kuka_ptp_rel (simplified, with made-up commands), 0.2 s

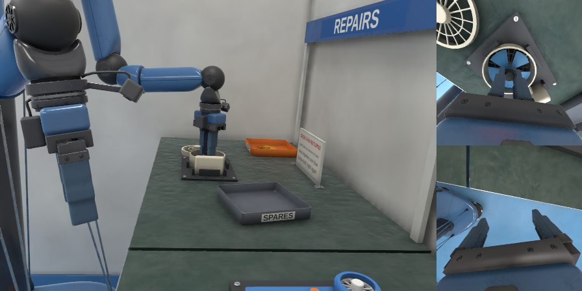R joints 34 8 103 5 -102 109, 451 -442 146, 17 -2 -98, 62 -78 12, 94. L joints 1 5 90 0 -96 -123, 471 222 54, 0 0 -100, 85 -53 0, 21. Torso joints 777. Base. Camera 700 -825 335, -18 95 -24, 98 20 7

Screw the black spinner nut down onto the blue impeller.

L: PTP_REL {A1 0.00, A2 0.09, A3 -0.11, A4 0.04, A5 -0.01, A6 -0.22}
L: GRIP(35.9)
